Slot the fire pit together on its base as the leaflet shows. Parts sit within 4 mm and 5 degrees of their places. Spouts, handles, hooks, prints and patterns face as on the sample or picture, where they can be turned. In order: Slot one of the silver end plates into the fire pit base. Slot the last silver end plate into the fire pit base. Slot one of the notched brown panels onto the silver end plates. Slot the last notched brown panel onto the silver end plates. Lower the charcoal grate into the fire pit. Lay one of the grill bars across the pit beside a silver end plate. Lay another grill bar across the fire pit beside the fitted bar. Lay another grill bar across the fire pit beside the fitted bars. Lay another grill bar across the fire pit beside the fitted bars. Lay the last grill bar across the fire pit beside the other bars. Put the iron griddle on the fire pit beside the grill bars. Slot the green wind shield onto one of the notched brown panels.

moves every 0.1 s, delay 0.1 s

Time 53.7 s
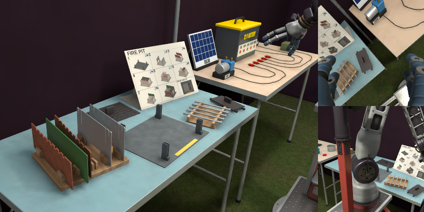C525 R643589623458579544591534524126t518426647i518574647m482574647r482426647e682462542

hold
R497500499500498499500t500504500i500496500m500496500r500504500
R493500497499496498500t500507500i500493500m500493500r500507500
R486501494498493496500t500510500i500491500m500491500r500509500
R479501490498490494500t500510500i500490500m500490500r500510500
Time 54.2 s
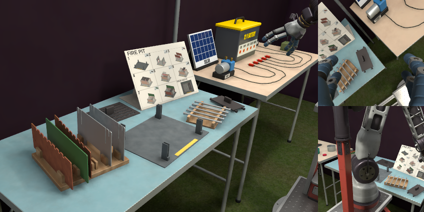C525 R640589622458581541590532528116t518434647i518566647m482566647r482434647e681462542

R472502486498486492500t500508500i500490500m500490500r500510500
R465502483498484490500t500506500i500490500m500490500r500510500
R458503479498484489500t500505500i500489500m500489500r500511500
R453503475498484489500t500506500i500489500m500489500r500511500
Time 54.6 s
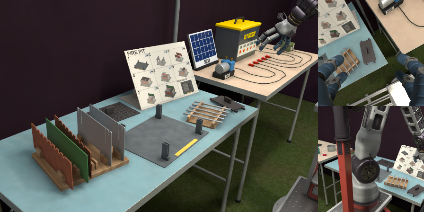C525 R627590615462587531586521546094t518444647i518553647m482553647r482447647e676463542

R451504472498485490500t500507500i500489500m500489500r500511500
R450504470499487491500t500507500i500489500m500489500r500511500
R450504469500490493500t500508500i500489500m500489500r500511500
R450504468500492494500t500508500i500489500m500489500r500511500
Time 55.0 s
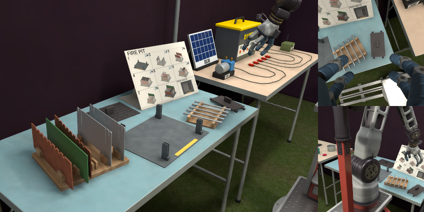C525 R606592604469592523579511561071t518453647i518540647m482540647r482460647e667464541

R451504467500495496500t500509500i500489500m500489500r500511500
R451504466500497497500t500508500i500489500m500489500r500511500
R452504465500499498500t500509500i500488500m500488500r500512500
R452505465t500510499i500489499m500489499r500511499
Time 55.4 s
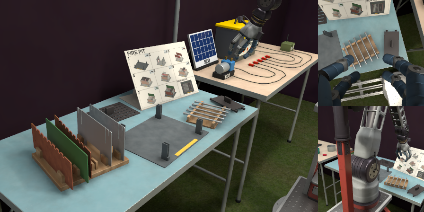C525 R586594591473594522576506565047t518464647i518526647m482526647r482474647e656466539

R452505465501501500500t500511499i500494499m500494499r500506499
R452505465t500511500i500496500m500496500r500504500
R452504465500502500500t500511500r500502500
R453504465t500503499i500492498m500492498r500508498
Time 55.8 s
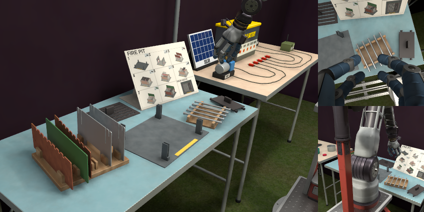C525 R567596578475594523577505564026t518478647i518520647m482520647r482481647e644470536

R452505465500501500500t500512496i500479492m500479492r500521492
R452505465501501500500t500502500i500501500m500501500r500499500
R452505465t500506499i500496499m500496499r500504499
R453504465500501500500t500496502i500511504m500511504r500489504
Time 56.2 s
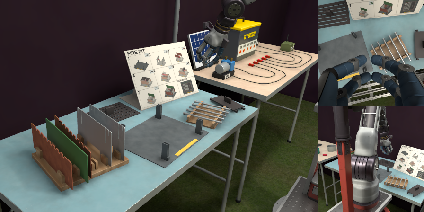C525 R547598564476594525578504563011t518484645i518511644m482511644r482489644e631476531

R453504465500501499500m500507502
R453505465500501499500r500493502
R452505465500501500500
R452505465500501500500
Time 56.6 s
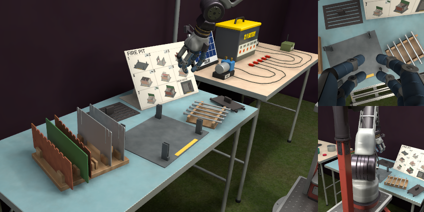C525 R527599551477594525579503561021t518481646i518518647m482518646r482482647e618486525

R452504465501501500500
R453505465501501500500
R453504465501501500500
R453505465500501500500
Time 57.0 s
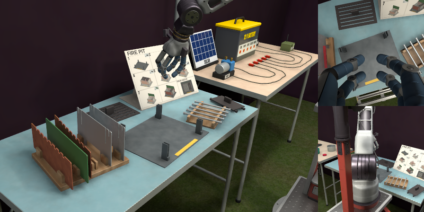C525 R508601537479594527580501560021t518481646i518518647m482518646r482482647e605499518

R454504467500501500500
R457504469500501500500
R466503475501501500500
R477503482
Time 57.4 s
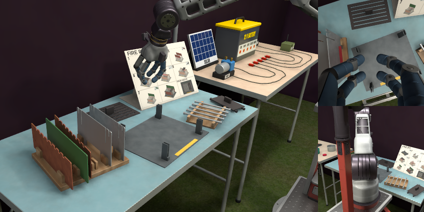C525 R490603525480594528581500559021t518481646i518518647m482518646r482481647e593517512

R487501491
hold
hold
hold
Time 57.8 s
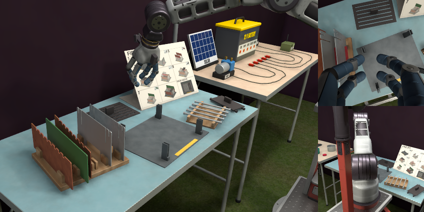C525 R487603523480594528581500558021t518481646i518518647m482518646r482481647e591521511

hold
hold
R501500500 B501500499
B502500499
R502500499 B503500498
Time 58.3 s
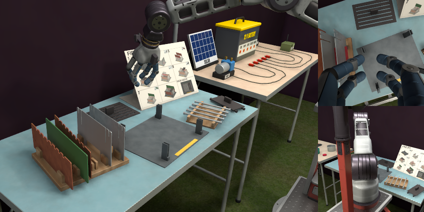C525 R487603523480594528581500558021t518481646i518518647m482518646r482481647e591521511

R503500498 B503500498
R503500498 B504500497
R503500498500499500500 B504500497
R504500499 B505500496
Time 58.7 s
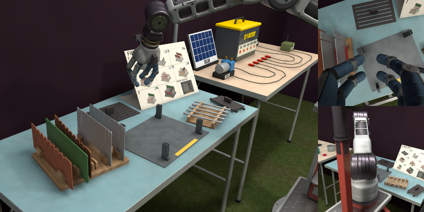C525 R487603523480594528581500558021t518481646i518518647m482518646r482481647e590519510

R505499498500499500500 B506500496
R505500498 B507500496
R506500497500499500500 B507500495
R507500498 B507500495
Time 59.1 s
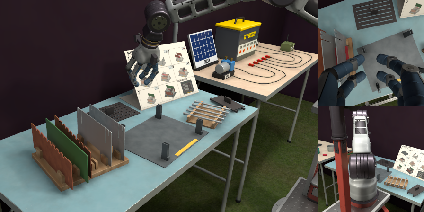C525 R487603523480594528581500558021t518481646i518518647m482518646r482481647e590516509

R507500497500498500500 B508500494
R507500497 B509500494
R507500497 B510501493
R508499497500499500500 B510501493
